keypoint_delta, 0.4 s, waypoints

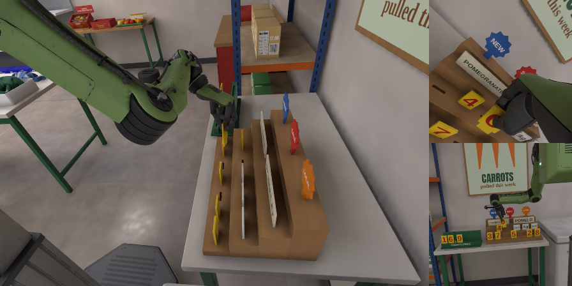R -7 402 573, 3 96 -26, 97 -9 -23, 0, tips 16 39 124, 24 55 125, 7 54 126, -10 41 57. Base. Camera 1387, -6 63 77, 100 10 0

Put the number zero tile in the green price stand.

R500499495504500501495501503t500512496i499495498m499494497r500501499 B544501531
